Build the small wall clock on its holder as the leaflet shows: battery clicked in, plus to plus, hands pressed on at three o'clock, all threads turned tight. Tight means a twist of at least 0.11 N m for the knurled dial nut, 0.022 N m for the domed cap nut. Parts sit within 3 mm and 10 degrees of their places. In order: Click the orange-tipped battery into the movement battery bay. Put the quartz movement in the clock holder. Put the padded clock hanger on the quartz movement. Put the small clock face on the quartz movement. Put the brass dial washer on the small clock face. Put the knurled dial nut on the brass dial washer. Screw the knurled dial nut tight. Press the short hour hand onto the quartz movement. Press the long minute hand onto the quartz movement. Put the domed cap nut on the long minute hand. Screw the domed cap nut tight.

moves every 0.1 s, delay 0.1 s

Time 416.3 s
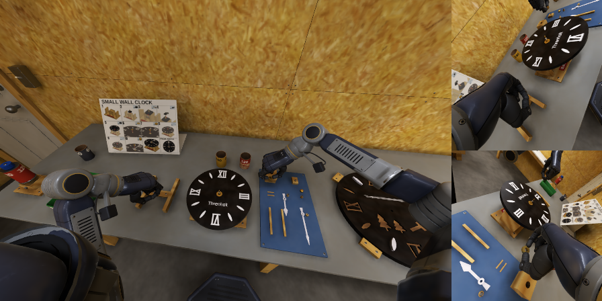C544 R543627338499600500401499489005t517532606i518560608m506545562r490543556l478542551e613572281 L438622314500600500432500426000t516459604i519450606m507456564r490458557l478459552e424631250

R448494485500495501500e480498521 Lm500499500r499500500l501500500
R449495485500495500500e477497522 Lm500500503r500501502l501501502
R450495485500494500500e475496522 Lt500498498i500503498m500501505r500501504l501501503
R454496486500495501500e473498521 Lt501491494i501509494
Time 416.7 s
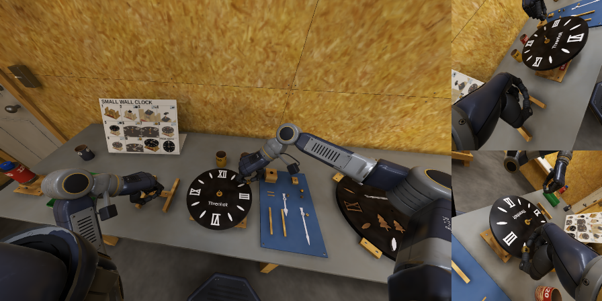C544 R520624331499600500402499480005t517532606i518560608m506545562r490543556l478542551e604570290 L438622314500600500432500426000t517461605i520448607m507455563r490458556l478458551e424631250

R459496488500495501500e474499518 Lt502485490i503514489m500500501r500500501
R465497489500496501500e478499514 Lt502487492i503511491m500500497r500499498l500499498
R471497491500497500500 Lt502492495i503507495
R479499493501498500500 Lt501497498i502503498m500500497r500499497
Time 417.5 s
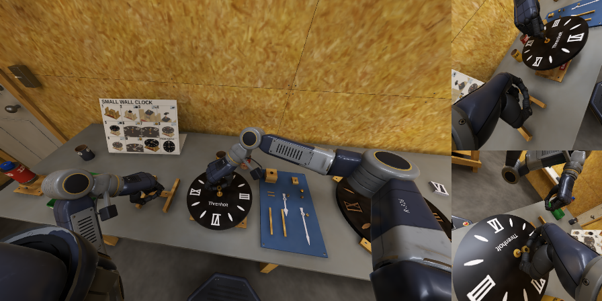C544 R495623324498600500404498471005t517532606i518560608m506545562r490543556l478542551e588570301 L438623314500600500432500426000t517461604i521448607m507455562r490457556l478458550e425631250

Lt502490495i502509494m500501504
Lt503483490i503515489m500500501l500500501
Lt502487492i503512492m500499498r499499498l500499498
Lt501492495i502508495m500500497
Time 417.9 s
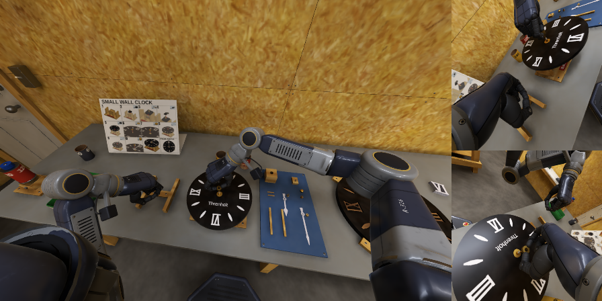C544 R495623324498600500405498470005t517532606i518560608m506545562r490543556l478542551e588570301 L438623313500600500432500426000t517459603i519449606m507456566r490458559l479460553e425631250

Lt501497498i502504498m500500497
Rt499504498i501493496 Lt500502501i501499501m500500497r500499498l500499498
Li500498501m500499499r500499499l500500499
Li499498501m500500502r500500501l501500501
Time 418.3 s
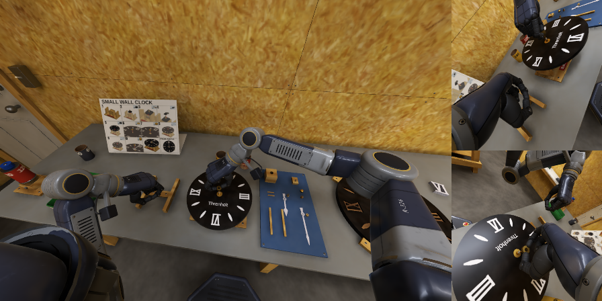C544 R495624324498600500405498470005t517532606i518560608m506545562r490543556l478542551e588570301 L438623314500600500432500426000t518460604i521449606m507455562r490457556l478458551e425631250

R501501498 Lt500498499i500502499m499501505r500501503l501501503
R501504498 Lt502490495i502510494r500502503l501501503
R501506498 Lt503484490i503515489m500500501r500501501
R501506499 Lt502487492i503512491m500499498r500499498l500499499
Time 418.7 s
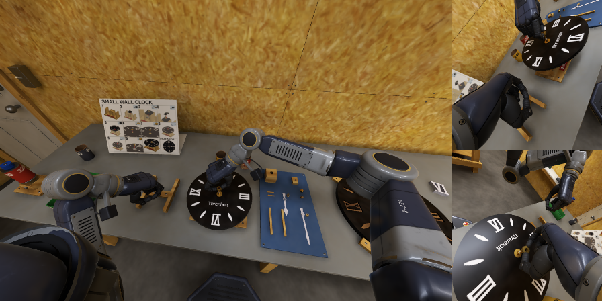C544 R495624324498600499405498470005t517532607i518560608m506545562r490543556l478542551e588570301 L438623314500600500432500426000t517460604i520449606m506456566r490458558l479459553e425631250

R501506499 Lt502491495i503508495m500500497r500499497l500499498
R501507499 Lt501496498i502504498m500500497
R501507499 Lt500501501i501499501m500499497r500499498l500499498
R500507498 Lt500502501i501498501m500499499r500499499l500500499
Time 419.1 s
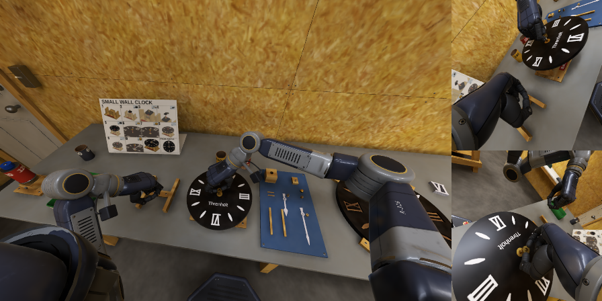C544 R495628324498600500405498470005t517532607i518560608m506545562r490543556l478542551e588572300 L438623313500600500432500426000t517459604i519449606m506456563r490457556l478458551e425631250

R500506498e498501501 Lm500500502r500500501l500501501
R501506499e498501501 Li499500500m500501504r500501503l501502503
R501504499e500500500 Lt501493497i501507496m500501505r500502504l501501504
Re500500500 Lt502486492i502513491m500500503r500501502l501500502
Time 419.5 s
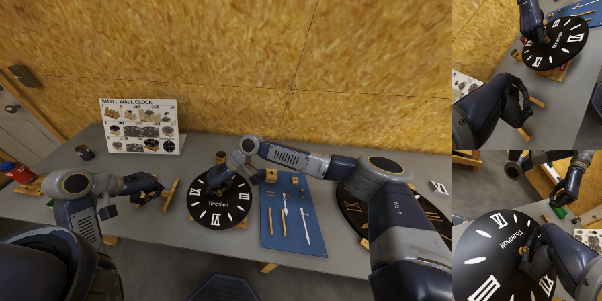C544 R495630324498600499405498470005t517532606i518560608m506545562r490543556l478542551e588573300 L438622314500600500432500426000t517461605i520447607m506455564r490457557l478459552e424631250

Lt503484490i503515489m500500499r500500499l500499500
Lt502489493i500509493m500500497r500499497l500499498
Lt502494496i501506496m500500497
Lt502499499i501501499m500500497r500499498l500499498
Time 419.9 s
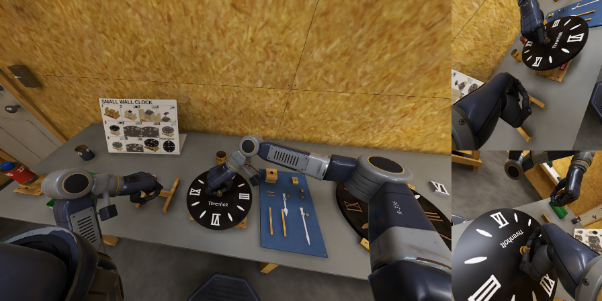C544 R495631324498600500404498470005t517532606i518560608m506545562r490543556l478542551e588573300 L438622313500600500432500426000t516459604i519450606m506456565r490458558l478459553e424631250

Lt502502501i501498501r499499498l500499498
Lt501502501m500499500r499500500l501500500
Lm500500503r500501502l501501502
Rt501504498i501498498m500500501r500500501l500500501 Li500501500m500500504r500501503l501502503
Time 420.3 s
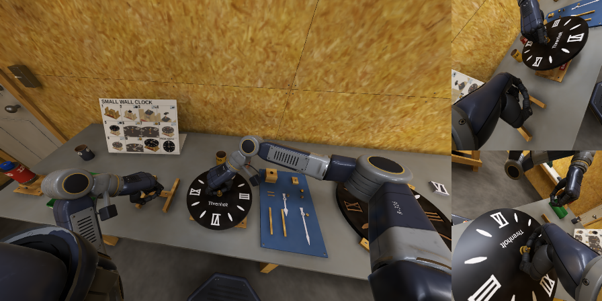C544 R495631324498600500405498470005t517532606i518560608m506545562r490543556l478542551e588573300 L438622313500600500432500426000t517461605i520448607m506455562r490457556l478458551e424631250

Rt500498500i500504500m500500502r500499502l500499502 Lt500499500m500501504r500501503
Rt499498500i501505500m500500503 Li500502499l500501502
R500500499t495498500i504503500r500499502l501499502 Lt501498500r500500502
Rt491500500i508499500m500500502r500500502 Lm500500501r500500501
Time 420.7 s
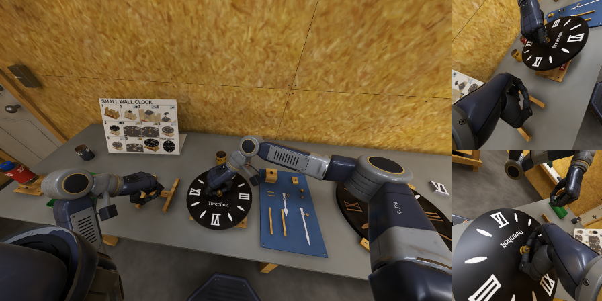C544 R495631324498600500405498470008t517531606i518563608m506545564r490542557l478541553e588573300 L438622313500600500432500426000t517461605i520448607m506456567r490459559l478460554e424631250

Rt489502500i510496500m500499502l501500502 Lt501498500i500502500
Rt492503500i507495500r500500502
Rt498505499i502494499m500500502 Li499502499
Rt504508499i496492498l500500501
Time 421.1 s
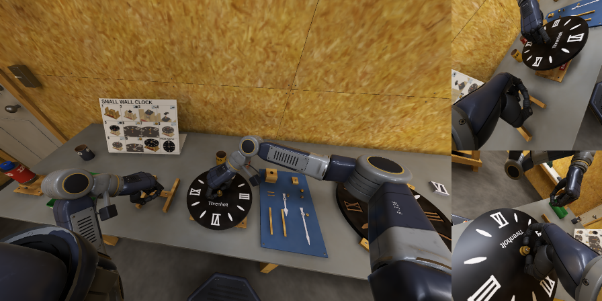C544 R495631324498600499405498470006t506532606i529561608m506544567r490542560l479541555e588573300 L438622314500600500432500426000t517460606i520449608m506456568r490459560l478460555e424631250

Rt507510498i495491497 Lt501497500i500503499
Rt507506499m500500501
Ri496494497r500500501 Lt500497499
Rt507505497i495494496
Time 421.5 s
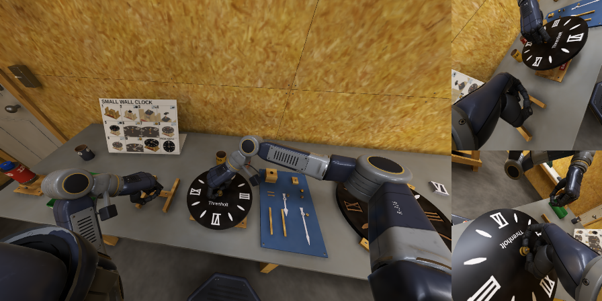C544 R495631324498600500404498470000t508536607i527557608m506545568r490542561l478541555e588573300 L438622314500600500432500426000t518460606i520449608m506456568r490459560l478460555e424631250

Rt507505497i494494496
Rt508505497i495494496
Rt509505497i496494496 Lt501498499
Rt509505497i497494497
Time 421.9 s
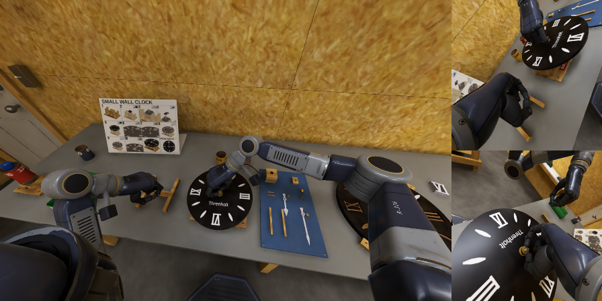C544 R495631324498600500404498470001t509535607i523558608m506545569r490542561l478541556e588573300 L438622313500600500432500426000t517460606i520449608m506456568r490459560l478460555e424631250

Rt509506497i498494497l500500501
hold
Rt504498500i499502500
Rt503497500i500505500
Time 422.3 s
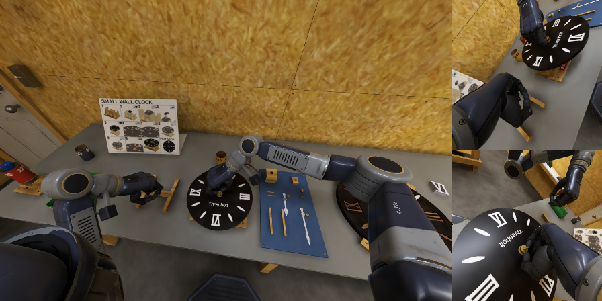C544 R495631324498600500404498470003t516534607i518559608m506545569r490542562l478541556e588573300 L438622313500600500432500426000t517460606i520449608m506456568r490459560l478460555e424631250

Rt501496500i499506500
Rt498498500i502504500
Rt493500500i507501500
Rt489502500i511497500m500500501
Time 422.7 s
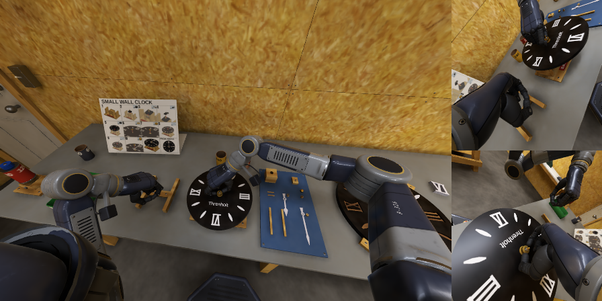C544 R495631324498600499405498470010t517530607i518564608m506545569r490542562l478541556e588573300 L438622313500600500432500426000t517460606i520449608m506456568r490459560l478460555e424631250

Rt489503500i509496500
Rt494504499i504494499
Rt501507498i498492498
Rt506509498i495491497
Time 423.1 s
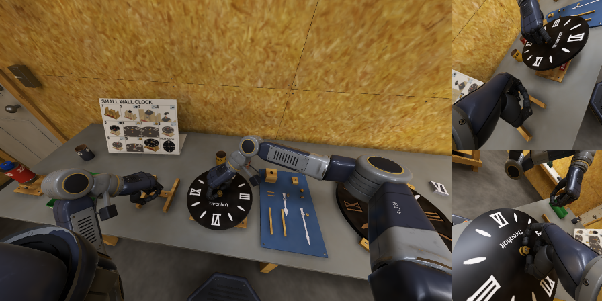C544 R495631324498600499405498470005t505533607i529560608m506545570r490542562l478541556e588573300 L438622314500600500432500426000t517460606i520449608m506456568r490459560l478460555e424631250

Rt508507498i495492497
Ri496494497
Ri496494497
Rt507504498i496495496
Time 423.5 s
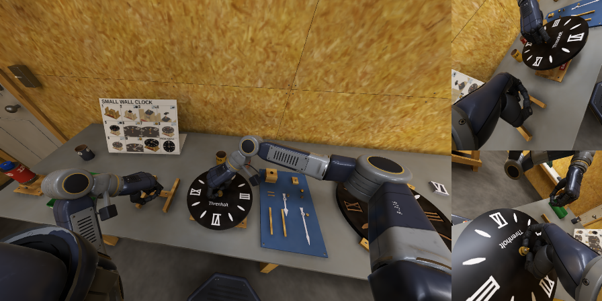C544 R495631324498600500404498470000t508537606i527557608m506545570r490542562l478541556e588573300 L438622314500600500432500426000t517460606i520449608m506456568r490459560l478460555e424631250

Ri495495496
Rt508504497
Rt509504497i496494496
Rt509505497i497494497
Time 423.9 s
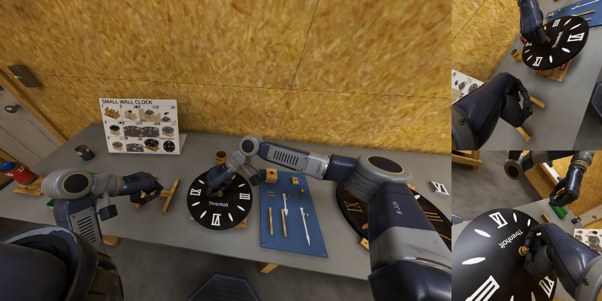C544 R495631324498600500404498470001t510536606i522558608m506545570r490542562l478541556e588573300 L438622313500600500432500426000t517460606i520449608m506456568r490459560l478460555e424631250

Rt508506497
Rt505498500i499501500
Rt503497500i499504500
Rt502496500i499506500
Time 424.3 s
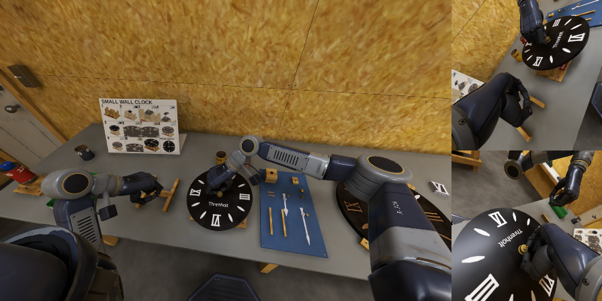C544 R495631324498600500404498470003t516534606i518559608m506545570r490542562l478541556e588573300 L438622313500600500432500426000t517460606i520449608m506456568r490459560l478460555e424631250

Rt500497500i501505500
Rt495499500i505502500
Rt490501500i509498500
Rt488503500i510495500
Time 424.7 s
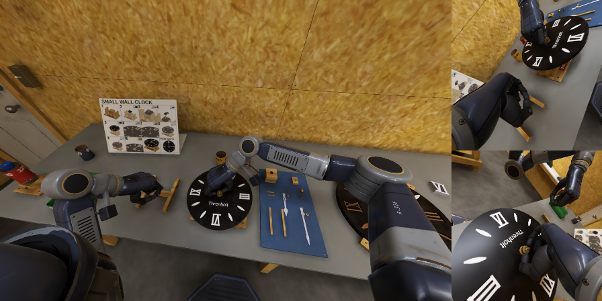C544 R495631324498600499405498470010t516530606i519565608m506545570r490542562l478541556e588573300 L438622313500600500432500426000t517460606i520449608m506456568r490459560l478460555e424631250

Rt492504500i506495500
Rt499506499i501493499
Rt505508498i496492497
Rt507509498i495491497
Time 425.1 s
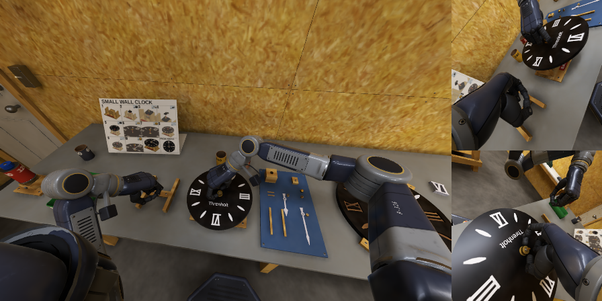C544 R495631324498600499405498470003t505534606i528559608m506545570r490542562l478541556e588573300 L438622314500600500432500426000t517460606i520449608m506456568r490459560l478460555e424631250

Rt506505499
Ri496494497
Rt506504497i495494496
Rt507504497i495495496
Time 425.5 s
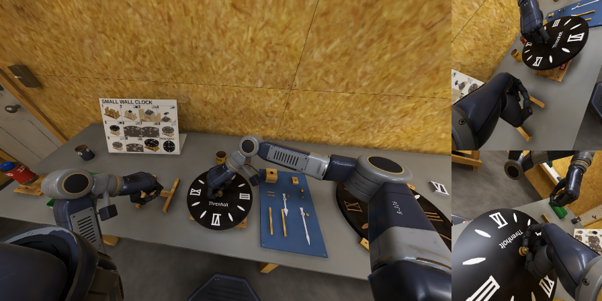C544 R495631324498600500404498470000t508537607i527557609m506545570r490542562l478541556e588573300 L438622314500600500432500426000t517460606i520449608m506456568r490459560l478460555e424631250

Rt508504497
Rt509505497i496495496
Rt509505497
Rt509506497
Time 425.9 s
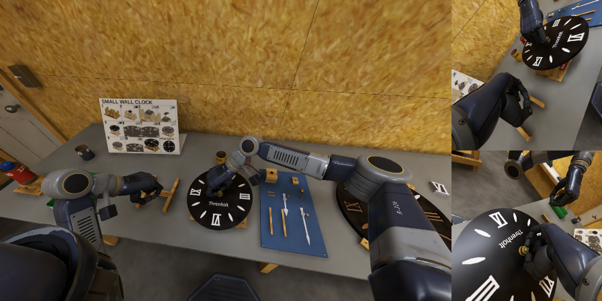C544 R495631324498600500404498470002t511535606i522559608m506545570r490542562l478541556e588573300 L438622313500600500432500426000t517460606i520449608m506456568r490459560l478460555e424631250

Ri500494497
Rt503498500i499502500
Rt502496500i499505500
Rt501496500
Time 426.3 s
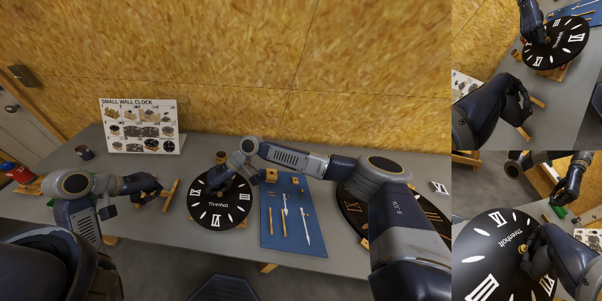C544 R495631324498600500404498470003t517534606i518559608m506545570r490542562l478541556e588573300 L438622313500600500432500426000t517460606i520449608m506456568r490459560l478460555e424631250

Rt497498500i503504500
Rt492500500i508500500
Rt488502500i510497500
Rt490503500i508495500
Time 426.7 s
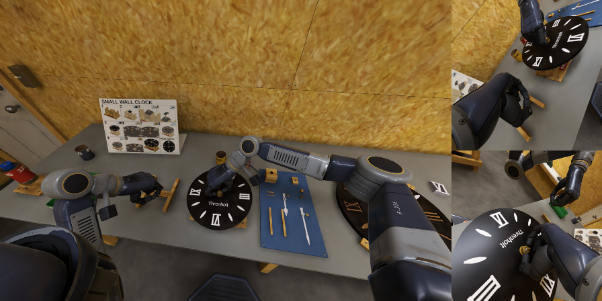C544 R495631324498600499405498470009t515530606i521565608m506545570r490542562l478541556e588573300 L438622313500600500432500426000t517460606i520449608m506456568r490459560l478460555e424631250

Rt496505499i503494499
Rt503508499i498492498
Rt506509498i495491497
Rt507506499
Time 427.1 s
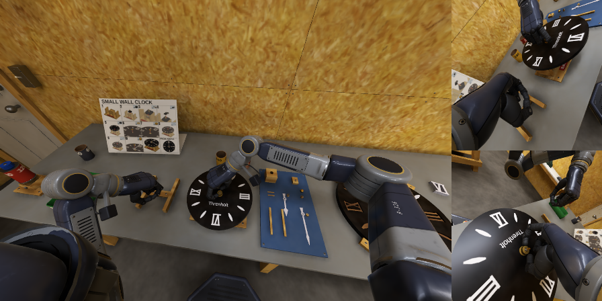C544 R495631324498600499405498470001t507535606i528558608m506545570r490542562l478541556e588573300 L438622314500600500432500426000t517460606i520449608m506456568r490459560l478460555e424631250

Ri496494497
Rt506504498i496494497
Rt507504497i496494496
Rt508504497i495495496
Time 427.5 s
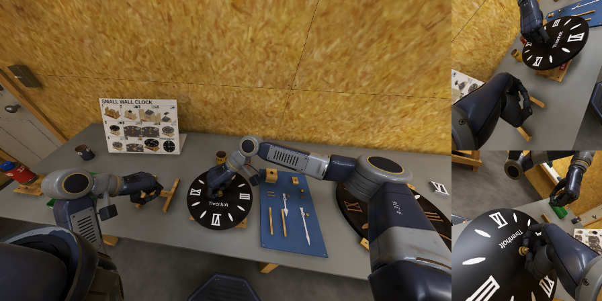C544 R495631324498600500404498470000t509537606i526557608m506545570r490542562l478541556e588573300 L438622314500600500432500426000t517460606i520449608m506456568r490459560l478460555e424631250

Rt508504497
Rt509505497i496494497
Rt508506497i497494497
Rt508506497
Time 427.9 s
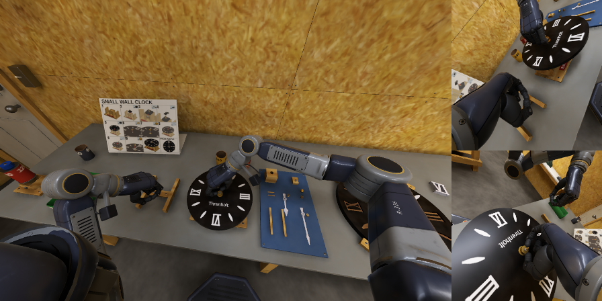C544 R495631324498600500404498470002t512535606i521559608m506545570r490542562l478541556e588573300 L438622313500600500432500426000t517460606i520449608m506456568r490459560l478460555e424631250

Rt505498500i499501500
Rt503497500i499505500
Rt502496500i499506500
Rt498497500i501505500
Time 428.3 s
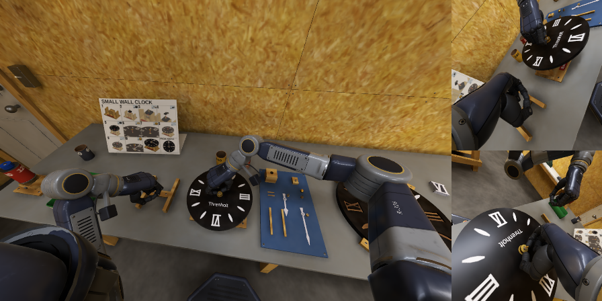C544 R495631324498600500405498470005t517533607i518560608m506545570r490542562l478541556e588573300 L438622313500600500432500426000t517460606i520449608m506456568r490459560l478460555e424631250

Rt494499500i506501500
Rt489502500i510497500
Rt489503500i510495500
Rt493504500i505495500
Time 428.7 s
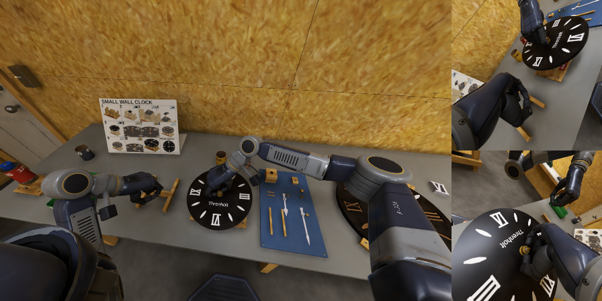C544 R495631324498600499405498470009t512530607i523564608m506545570r490542562l478541556e588573300 L438622313500600500432500426000t517460606i520449608m506456568r490459560l478460555e424631250

Rt500506499i499493498
Rt505509498i495491497
Rt507509497i495491496
Rt506505499i496494498
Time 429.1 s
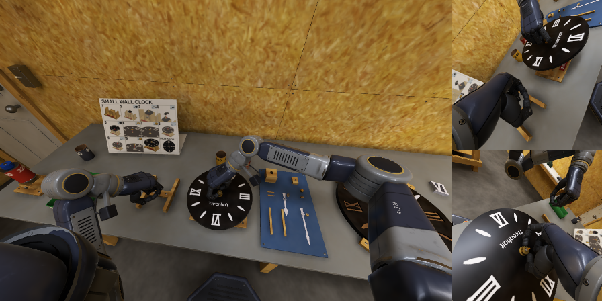C544 R495631324498600499405498470000t507537606i527557608m506545570r490542562l478541556e588573300 L438622314500600500432500426000t517460606i520449608m506456568r490459560l478460555e424631250

Rt506504498i496494497
Rt507504498i496495497
Rt508504497i496495496
Rt508504497i496495496
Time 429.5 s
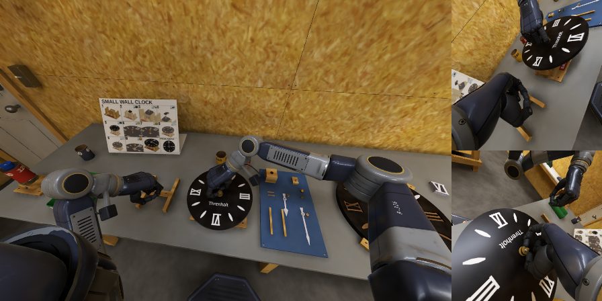C544 R495631324498600500404498470000t509537606i525557609m506545570r490542562l478541556e588573300 L438622314500600500432500426000t517460606i520449608m506456568r490459560l478460555e424631250

Rt509505497
Rt509505497i497494497
hold
hold
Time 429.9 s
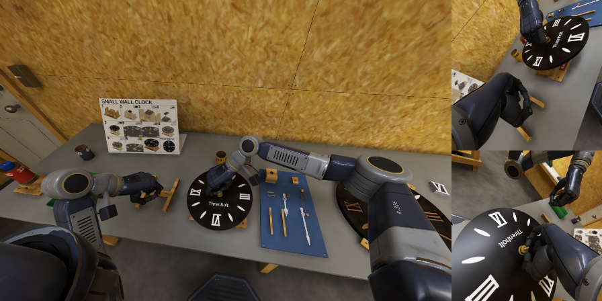C544 R495631324498600500404498470003t513534607i520559608m506545570r490542562l478541556e588573300 L438622313500600500432500426000t517460606i520449608m506456568r490459560l478460555e424631250

Rt503498500i499503500
Rt502496500i499506500
Rt501496500i500506500
Rt496498500i504503500
